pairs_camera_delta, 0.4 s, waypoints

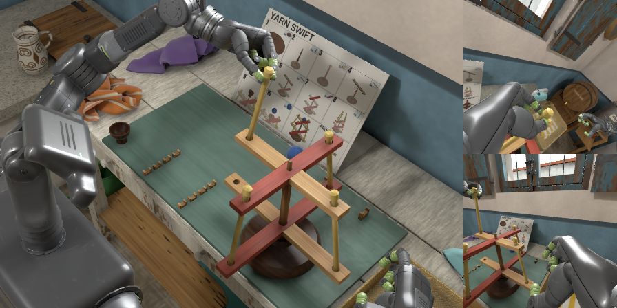R 227 206 903, -38 6 92, 59 -75 29, 33, tips 15 13 110, 15 80 110, 7 43 74, -10 40 66, -21 39 60. L 65 -149 1032, 33 88 -34, -92 22 -32, 0, tips 15 -36 125, 16 -57 126, 7 -45 62, -10 -43 56, -22 -41 51. Base. Camera 1119, 0 -69 -72

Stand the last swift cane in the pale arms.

R: position x=+0 y=+0 z=+0 grip=+1 thumb thumb_x=-1 thumb_y=-1 thumb_z=+0 index index_x=+1 index_y=+0 index_z=+0 middle middle_x=+0 middle_y=+1 middle_z=-1 ring ring_x=+0 ring_y=+0 ring_z=-1 little little_x=+0 little_y=+0 little_z=+0 | L: position x=-17 y=+68 z=+98 grip=-1 thumb thumb_x=+2 thumb_y=-14 thumb_z=-4 index index_x=+2 index_y=+15 index_z=-5 middle middle_x=+0 middle_y=+1 middle_z=+1 ring ring_x=+0 ring_y=+0 ring_z=+0 little little_x=+0 little_y=+0 little_z=+0 | base forward=+0 left=+0 turn_left=+0.0
